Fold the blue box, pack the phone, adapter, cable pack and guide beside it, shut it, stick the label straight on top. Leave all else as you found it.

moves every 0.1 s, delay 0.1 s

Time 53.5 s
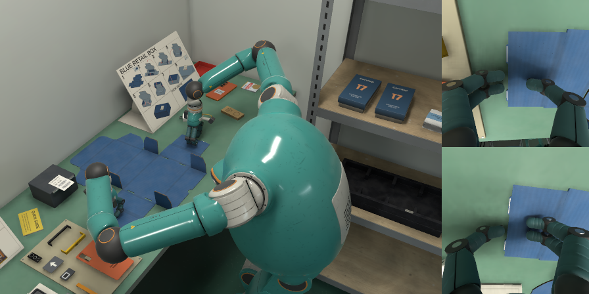C539 R470798625497600494469493405032t500475630i512524631m488524630e538710647 L405799515504600506550493586032t500525629i512476631m488476631e428738441

hold
Rm500500501
hold
R500506499
R498505496m500500502 L502504503
R496504493i500501502 L503504506t500501501i500499501
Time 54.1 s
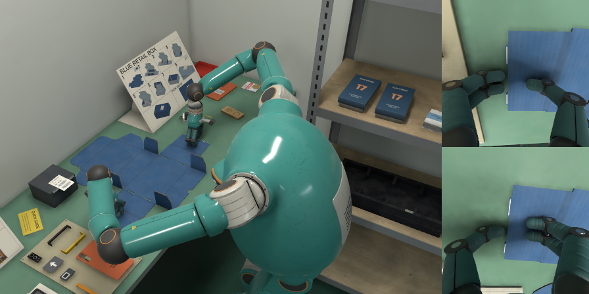C539 R469799625496600494469493405032t500475629i512524629m488524630e538710647 L405800515503600506550493586032t500525629i512476630m488476630e428738442

R495504492i500502503 L505503508t500501502m500500502
R495503492 L505503507m500501502
R497499494m500504503 L504498505t500502502
R498493495i500504503m500504503 L503493504i500501501
R497485495t500503500i500504502m500504502 L503485504m500503500
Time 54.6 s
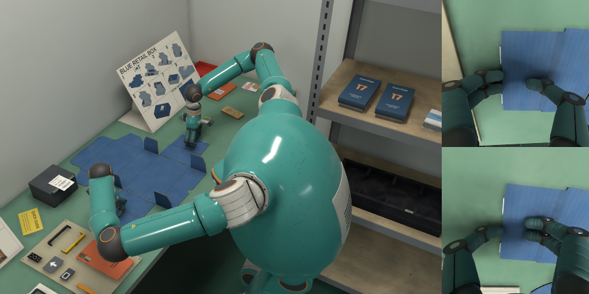C539 R468799623496600495468494405033t500473630i512522630m488522631e536711647 L406800517503600506550494586034t500525630i512474631m488474631e428738443

R496478493t500504499i500501500m500501500 L504478505t500500499i500503499
R494474489498499501500t500506498i500500498m500499498 L506474510502500499500i500504499m500505499
R491473485495499502500t500507497i500499498 L509473515505500497500t500499499i500505498m500506498
R488475480492499505500t500509496i500499499 L512474520508500495500i500506498
R486478476489499507500t500510497 L514478523511501493500i500507497m500508497
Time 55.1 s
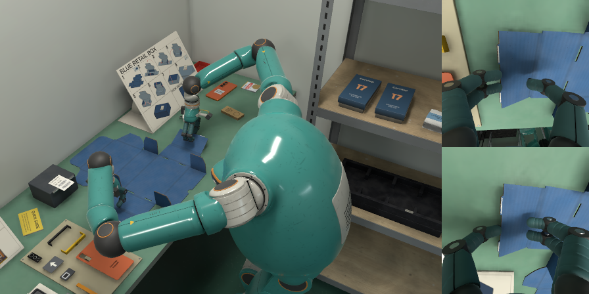C539 R466788620495600492469491406037t500470632i512525631m488524631e537707647 L408789520504600508550491586036t500526630i512472632m488472633e427734444

R484485472487499507500t500510497 L517486527513501492500i500507497m500508497
R484493471487500506500 L517494528512500492500i500506498m500507498
R486503473488500506500t500503500 L516503526511500493500
R488510477490500505500t500500501 L514510522509500495500i500500501m500501501
R490513480492500504500t500497503 L512514518508500496500i500497503m500498503
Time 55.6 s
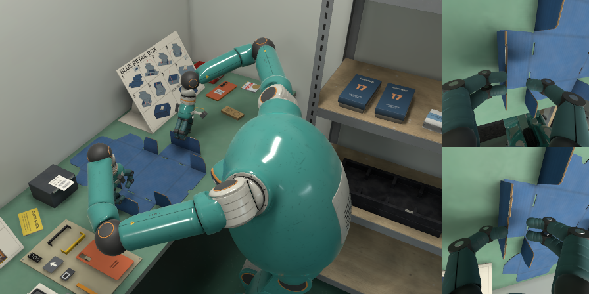C539 R458780607483595472471468410025t500481626i512524631m488524630e537707647 L416781533516595528547467582026t500525630i512482628m488481628e427736446

R491511483494500504500t500496503e494507500 L510514516506500496500i500495503m500496504
R495506489496500503500t500495503 L505506510504500497500i500496502m500496503
R499501497499500501500 L502501502501500499500m500496502
R507496506503500498500t500496502 L496496493497500502500i500498500m500496501
R513494514506500496500t500497502 L491494485494500504500m500496501
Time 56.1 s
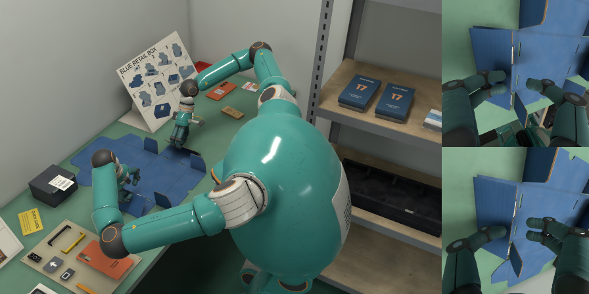C539 R455784600479591464473459413030t500477629i512524631m488524630e535710647 L419785540521591536545458579030t500525630i512477631m488479631e428741448

R515496519507500495500t500497501 L488495480493500505500
R515499522508500495500 L487500477492500504500
R514505523508499495500 L487505476492500504500m500500499
R513506523507499496500 L487506477492500504500m500501499
R507491518505500497500t500501499 L491491484495500503500
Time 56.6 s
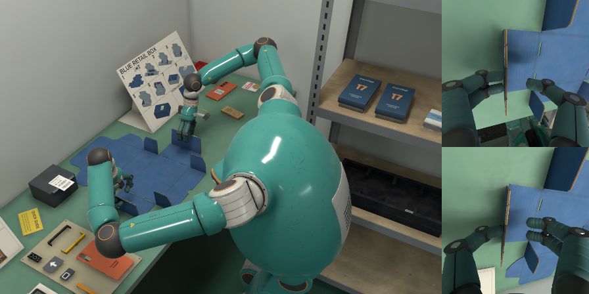C539 R463784610486596477471474408033t500473631i512524631m488524630e539706647 L413785529514596524548473583032t500525630i512476630m488475631e427736444

R497474512 L497473495
R478472507500500500500 L510473512501500499500
R461481505497500501500 L521485527504500497500
R450493503496500502500t500501500 L527496537506500496500e501511522
R446500501495500503500 L530503541507500496500
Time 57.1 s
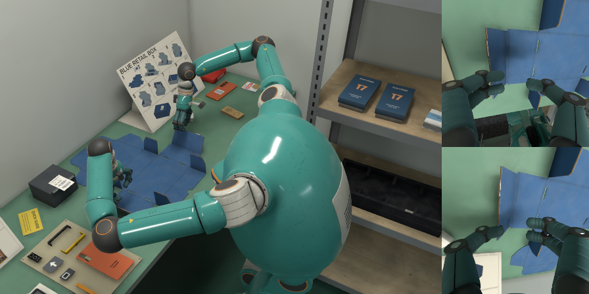C539 R456774617488597479471476407033t500474630i512524631m488524630e535705647 L415776530513597522549474584032t500525630i512476630m488476631e426731446

R446503500495500503500 L532507542507500496500
R445504500495500503500e455515487 L531509542507500496500
R445505498496500504500 L529513541507500496500
R447507494496501504500 L527520539506500497500
R455516485 L524529536
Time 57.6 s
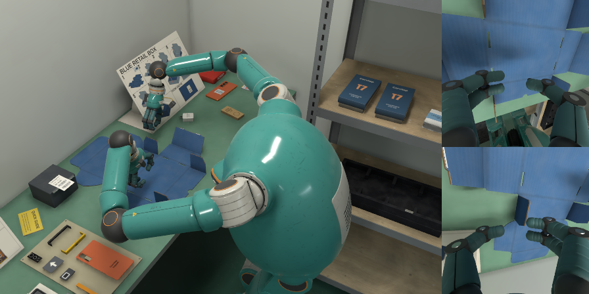C539 R426775616483594469472466410032t500475630i512524631m488524630e510715641 L432780553520592534546461580032t500525630i512476630m488476631e428740461

R465525478 L520535532
R481530482 L515533526
R496529490 L511526519
R502519497 L506520510
L502516503
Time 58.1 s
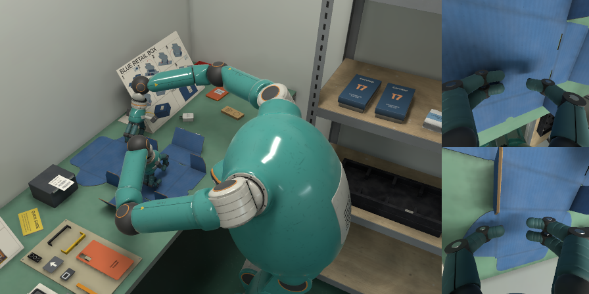C539 R411788608482593468472464411032t500475630i512524631m488524630e496724632 L442796569521591536546458578032t500525630i512476630m488476631e434748474

L500513500
R499502501 Lm500499502
L501512501i500498502
R499500501 Li500497502m500498503
Li500497503m500497504
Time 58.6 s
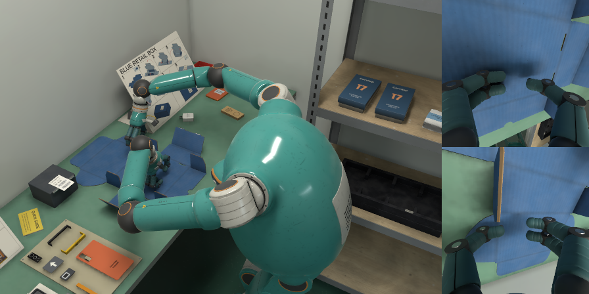C539 R411789608481593468472464411032t500475630i512524631m488524630e496725632 L442797570519592535546460579030t500525630i512478629m488478629e434748476

hold
Li500497503
Li500497502
Li500497502
R498500502
Lm500497503
Li500496502
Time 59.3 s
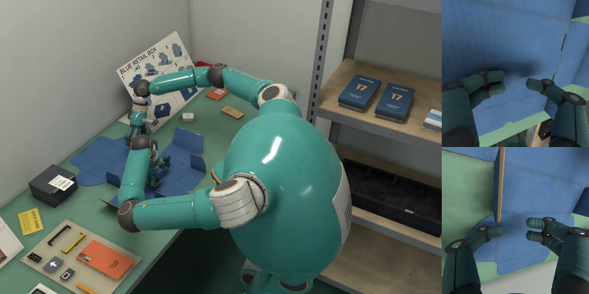C539 R411789608481593468472464411032t500475630i512524631m488524630e496725632 L442797570519592534546461580031t500525630i512477631m488477630e434748476

hold
hold
R505499496
R511498492500499500500
R511493492
R510486494 Li500497501
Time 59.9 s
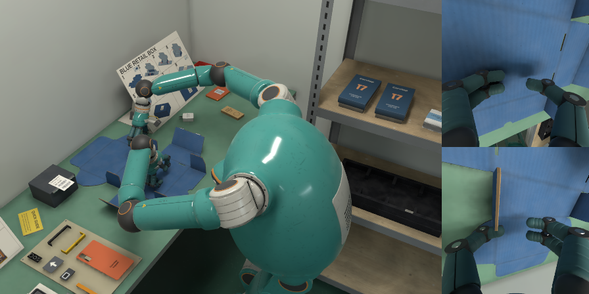C539 R414788605481593468473464411032t500475630i512524631m488524630e498724633 L442797570519592534546461580031t500525630i512476631m488476631e434748476

R514482492
R519481489
R525483485t500501499
R531487482
R534495480
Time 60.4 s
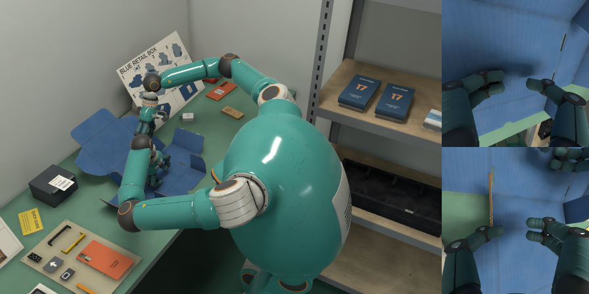C539 R424778600480593468474464411032t500475629i512524631m488524630e506718639 L442797570519592534546461580031t500525630i512476631m488476631e434747476

R534502480 Lm500498503
R533510481
R530515483t500499501
R519514489 Lm500499502
R506507497t500498502 Li500496501
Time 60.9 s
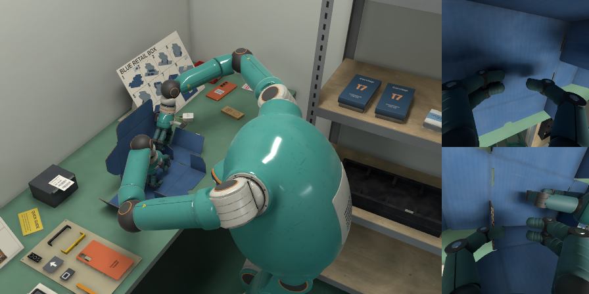C539 R441779590481593469474464410030t500477628i512524631m488524630e517715643 L442797570519592534546461579032t500525630i512476631m488476631e434748476

R489500506t500497503
R474494515
R465495521t500495504
R463502523 Li500496500
R464510522t500494504
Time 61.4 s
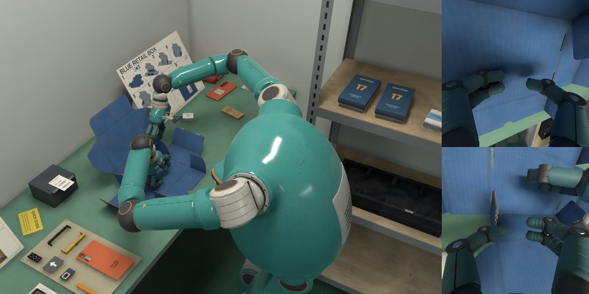C539 R431776596481593468473464411030t500477628i512524631m488524630e513716642 L442797570519592534546461579032t500525630i512476631m488476631e434747476

R469513518
R487499508t500496502
R506483497 Li500497501
R524482486499501499500t500502499 Lm500499502
R538494478498501496500t500503498e524488511 Li500497502
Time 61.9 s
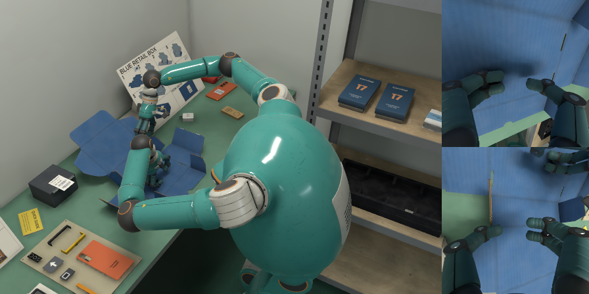C539 R424774599481593468473463411035t500472632i512524631m488524630e506717639 L442797570519592534546461580032t500525630i512476630m488476631e434748476

R543501475497500496500e525490510
R544502474497500496500
R544503474497500496500 Lm500499501
R545504475497500496500
R544503475498500496500
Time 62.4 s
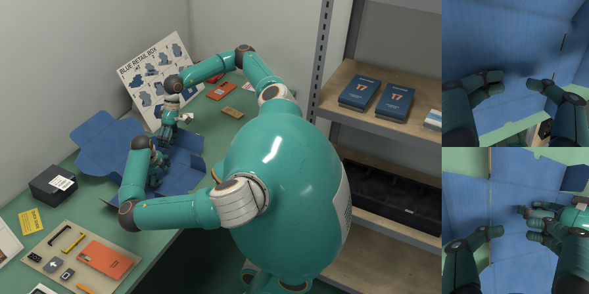C539 R449774585487592464470462413032t500474630i512524631m488524630e519712644 L442797570519592535546461579032t500525630i512476631m488476631e434747476

R544503475498499496500 Li500498501m500499502
R544505475497499495500
R543507475496500495500
R540515476496500493500
R535523480496500492500e502509501
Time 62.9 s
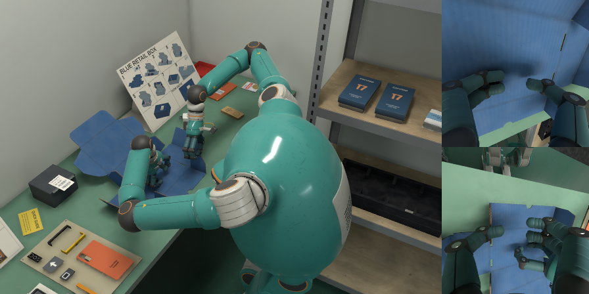C539 R474776571494591460467460414032t500474630i512524631m488524630e529710646 L442797570519592535546461579032t500525630i512476631m488477631e434747476

R519530489497500495500e498514500
R503532499498500498500e496517499 Li500498502
R493519505
R489504507
R487491507501500502500
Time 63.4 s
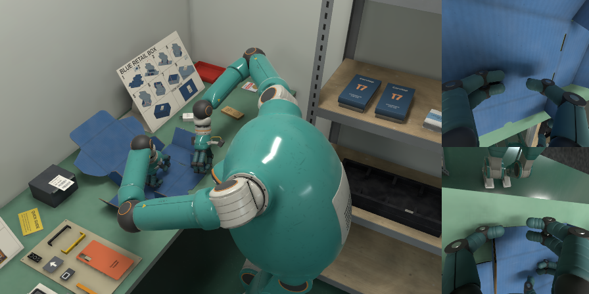C539 R480789568501590456464459416032t500475630i512524631m488524630e529716646 L442797570519592534546461580031t500525630i512476631m488477631e434748476

R487485508502500504500
R483483511503499505500
R477481513504499506500 Li500498501
R471482517504500506500
R466486520504500506500
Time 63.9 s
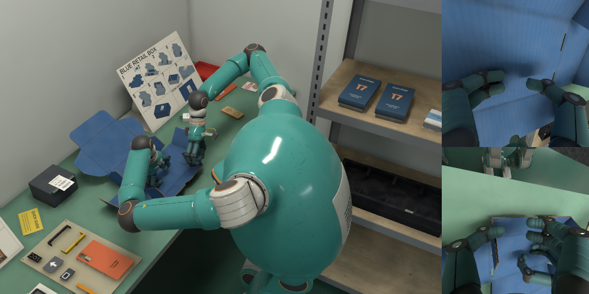C539 R472780572494592461467461414031t500476629i512524631m488524630e529712646 L442797570519592535546461579031t500525630i512476631m488477631e434748476

R464493522503499507500 Lm500498502
R464501522503499507500
R466510521503499506500t500498501
R469515518503499506500t500497501
R480514512502500504500t500497502 Lm500497503
